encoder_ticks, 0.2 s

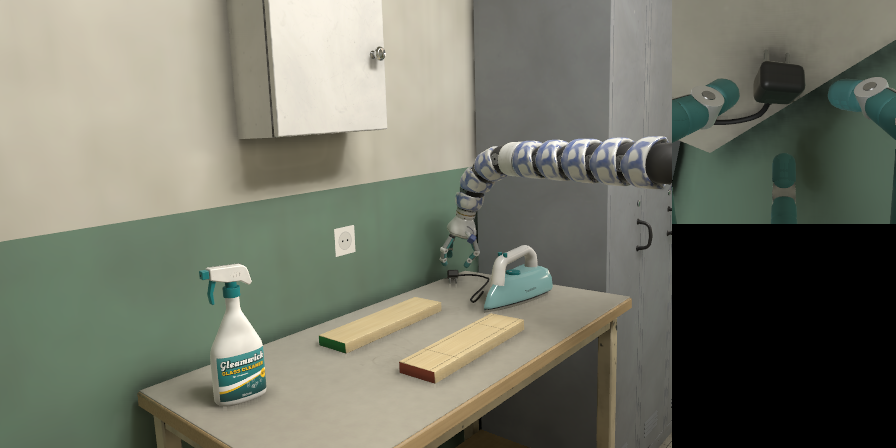R joints -25 30 19 0 3 -24 -38, 1013 -243 77, 31 -2 -95, 87 40 28, 64, tips 0 -41 147, 35 20 147, -34 20 147. Torso joints 512. Camera -59 1285 517, 71 -68 -16, -70 -72 -6
1761,2392,2268,2047,2081,1774,1619,64,0,-41,147,35,20,147,-34,20,147,512

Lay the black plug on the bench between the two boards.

1758,2392,2270,2047,2080,1774,1620,65,0,-41,147,35,20,147,-35,20,147,512
